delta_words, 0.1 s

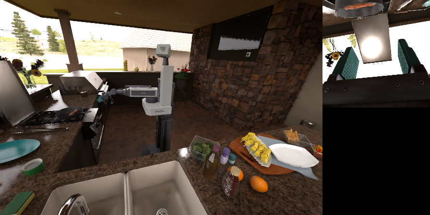R -675 477 1271, -86 44 -27, 30 0 -95, 72. Base. Camera 1592, 2 40 92, 100 -4 0

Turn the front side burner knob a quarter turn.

R down 8 tipaway 0 B500500500
